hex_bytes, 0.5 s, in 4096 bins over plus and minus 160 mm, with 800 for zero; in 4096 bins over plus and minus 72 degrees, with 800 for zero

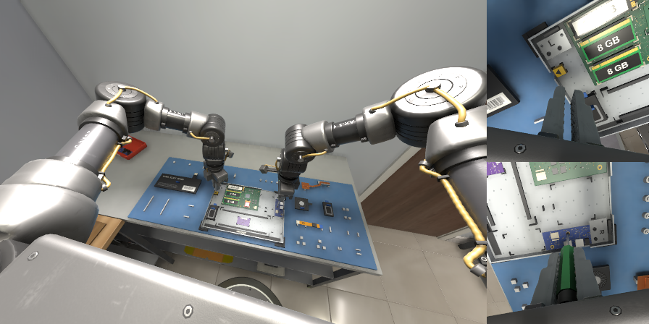R 151 572 334, 0 100 0, 14 0 99, 16. L -117 593 394, -8 99 -6, 61 0 -79, 9. Base. Head 14 48. Camera 692, 0 74 67, 100 0 0

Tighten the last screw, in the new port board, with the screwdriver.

80780483F7FC7FF696FFF800800800800800800E9B800800800800800
